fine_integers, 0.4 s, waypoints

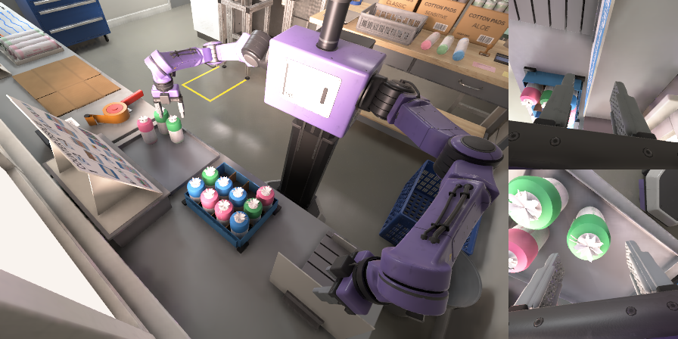R 350 -466 155, 1 1 -100, -67 75 0, 75. L 609 327 271, -2 -32 -95, 100 -6 0, 45. Base. Camera 829 268 808, -53 -35 -77, -59 81 5
34952,-46643,15509,-11134,29248,143,7538,60937,32741,27144,21078,19842,-3551,4475,0,0,0

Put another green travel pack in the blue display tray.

34846,-47461,9291,-11138,29336,5,7538,60966,32843,27112,21073,19840,-3554,4475,0,6,1
